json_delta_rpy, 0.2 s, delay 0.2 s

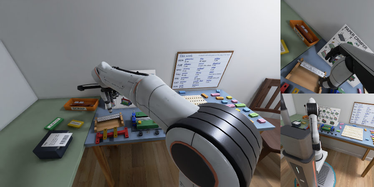R 590 283 141, -1 -4 -100, 99 15 -2, 82, tips 22 15 177, 34 118 178, 8 118 178, -14 57 94, -30 55 84. Base. Camera 30 148 577, 84 -9 -54, -11 -99 0

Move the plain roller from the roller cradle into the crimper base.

{"arm": {"position": {"x": -0.1, "y": 1.8, "z": -25.0}, "rotation": {"roll": 0.3, "pitch": 0.1, "yaw": 0.2}}}
